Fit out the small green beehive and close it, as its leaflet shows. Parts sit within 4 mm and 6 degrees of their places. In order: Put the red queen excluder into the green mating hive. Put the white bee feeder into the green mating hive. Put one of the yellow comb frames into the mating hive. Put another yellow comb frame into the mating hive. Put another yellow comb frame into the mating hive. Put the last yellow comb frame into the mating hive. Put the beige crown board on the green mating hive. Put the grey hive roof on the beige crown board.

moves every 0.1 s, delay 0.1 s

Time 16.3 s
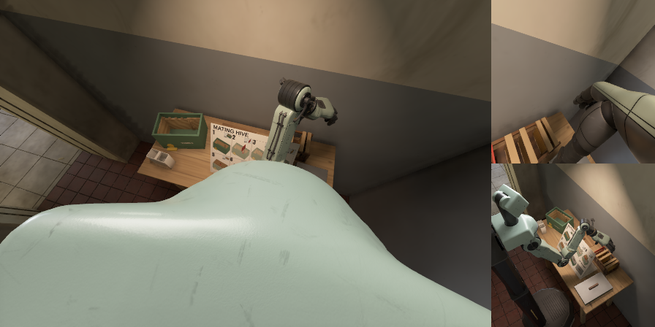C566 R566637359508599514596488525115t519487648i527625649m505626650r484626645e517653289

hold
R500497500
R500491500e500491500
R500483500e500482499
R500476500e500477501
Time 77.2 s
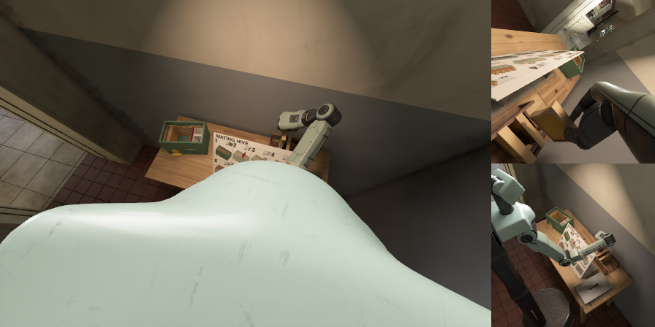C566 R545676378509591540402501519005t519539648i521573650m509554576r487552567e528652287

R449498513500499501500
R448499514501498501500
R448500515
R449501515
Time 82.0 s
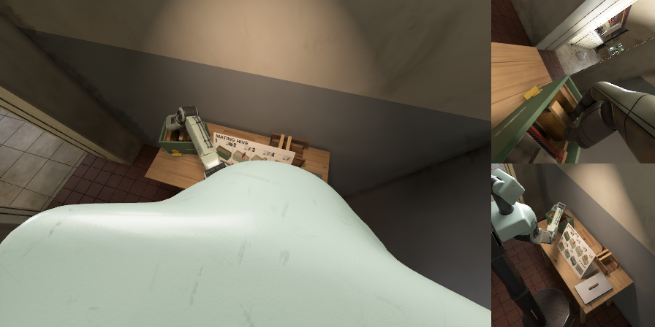C566 R406701393502592539400501501006t520539649i521573650m509554576r487552567e476645298

R500503500
R500501501
hold
R501500501
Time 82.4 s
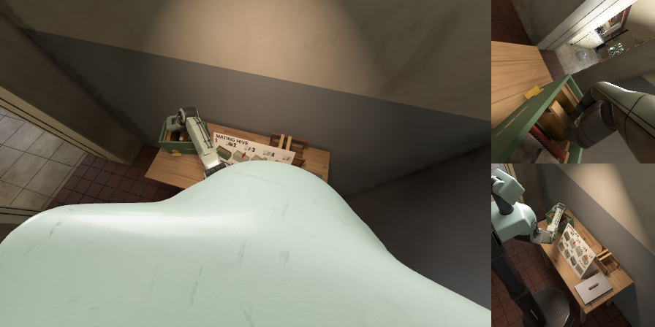C566 R406702393502592539400501501005t520539649i521573650m509554576r487552567e476645299

R501503500501500500500
R500506499502500500500
R500511499
R500516499
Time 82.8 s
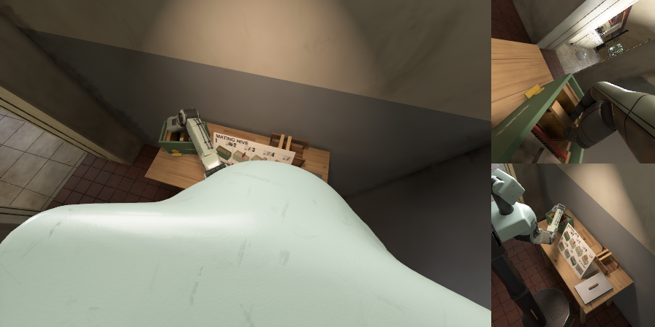C566 R406705393502591541400501501005t520539649i521573650m509554576r487552567e476646298

R500513500
R500508500
hold
hold
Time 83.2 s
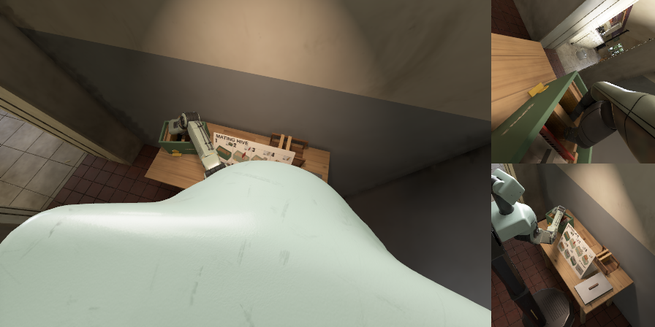C566 R406709393502591541400501501005t520539649i521573650m509554576r487552567e476646298

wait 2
Rt501506498i501494498
R500499500t500502500i500498500
Rt500499500i500501500
hold
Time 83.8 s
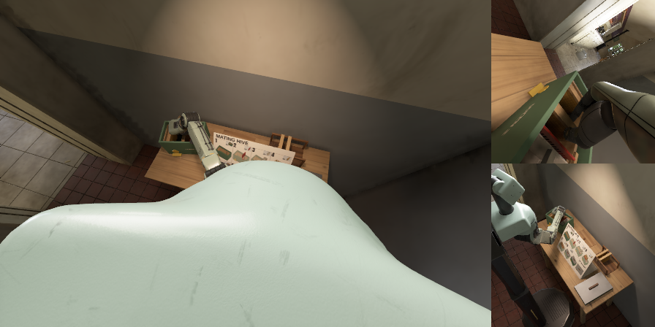C566 R406709393502591541400501501007t520538649i521574651m509554576r487552567e476646298

Rt500499500i500501500
Rt500499500i500501500
R502498500t500497500i499503500
R503496500t500497500
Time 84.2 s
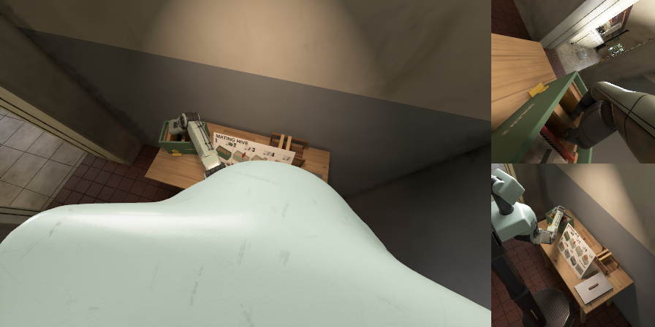C566 R406709393502591541400501501009t520537649i521576650m509554576r487552567e476646298

R505497500
R506499500i500501500
R506500500
R506500500
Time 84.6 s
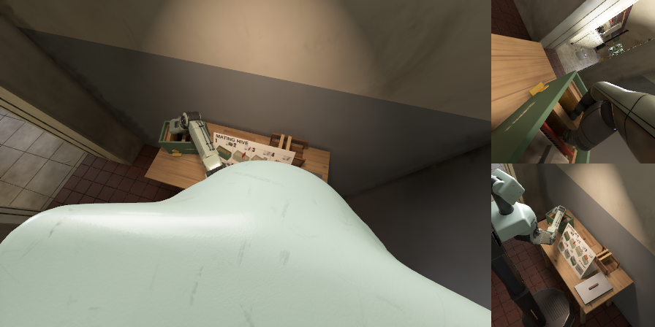C566 R409708393502591541400501501013t519534649i520578650m509554576r487552567e477647297

R506499500
R506500499m500500501r500500501
R507500499t500498500
R506500500
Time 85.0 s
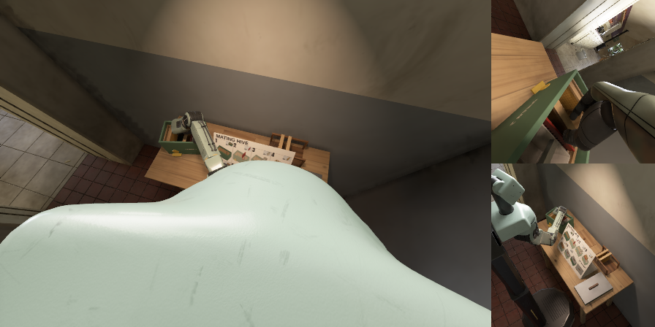C566 R411708392501591541400501501013t519534649i520579651m509554576r487552568e479648296

R504500500m500500501r500499501
Rt500501500m500499506r500498505
Rt500501500m499500506r500499506
Rm499501506r500499507
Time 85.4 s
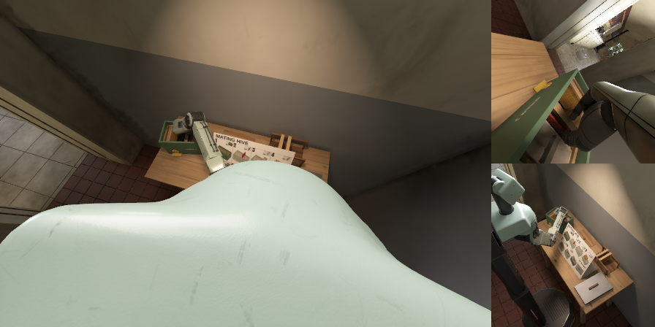C566 R413708392502591541400501501013t519534649i520579651m509553580r487550571e479648296

Rm499501504r500499506
Rr500498505
Rm500500503r500499503
hold
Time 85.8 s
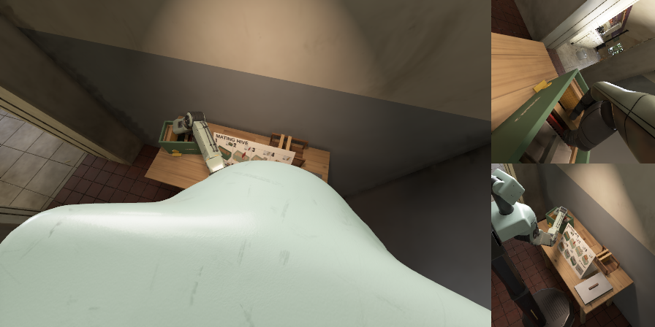C566 R413708392502591541400501501013t519534649i521579651m508554585r487548579e479648296

Rm500500502
Rm500500502
R500500500m500499502
R500499500
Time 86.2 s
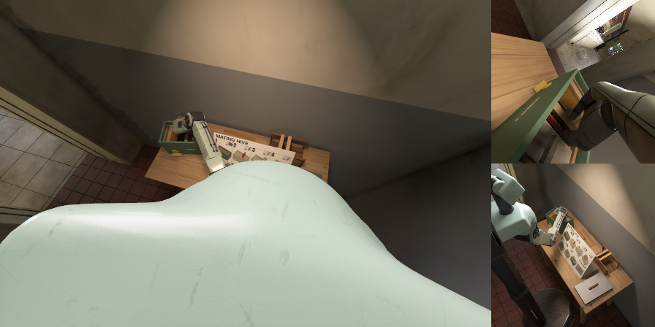C566 R413708392502591541400501501013t519534649i521579651m508553588r487548579e479648296

R500493500m500499501
R500486500
R502478500
R505472500500501500500
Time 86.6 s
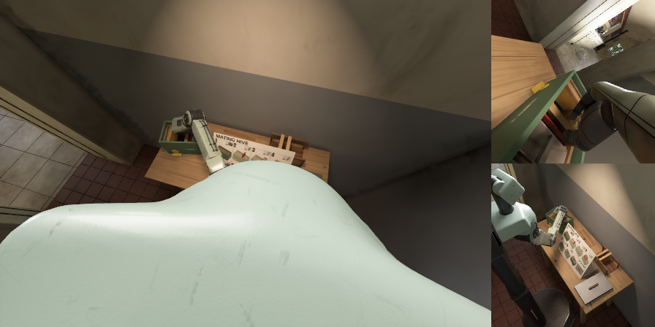C566 R413702392501591541400501501012t519534649i521579651m508552589r487548579e480648296

R515471502500502500500
R528472502500503500500
R540476502499504500500
R549482501499504500500
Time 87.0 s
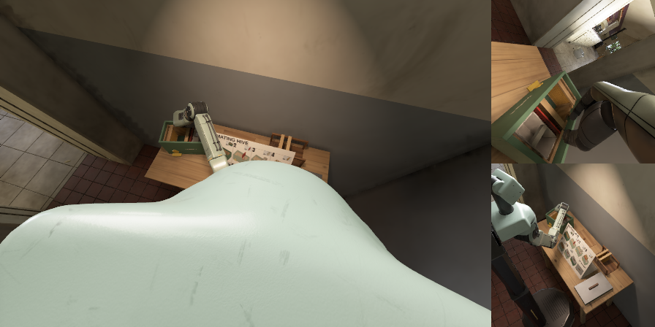C566 R424689393503591541400501505012t519534649i521579651m508552589r487549579e485650294

R553487500499504500500
R554492499499504500500
R554494498499504499500
R555496496499504499500
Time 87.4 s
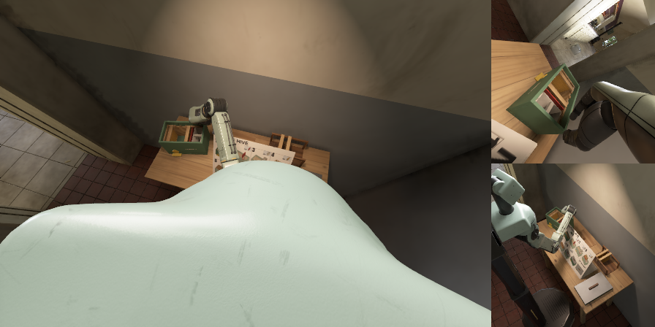C566 R448685393505591540401500511012t519534649i521579651m508552589r487549579e493654290

R555498495499503500500
R555499494499503500500
R555500493499503499500
R554501492499503499500
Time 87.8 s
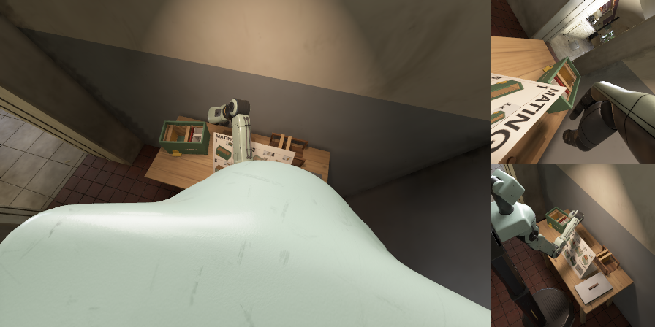C566 R472684390506592540401500515012t519534649i521579651m508552589r487549579e502656285

R554501492499503499500
R554501491499503499500
R554502490
R555503489500502500500
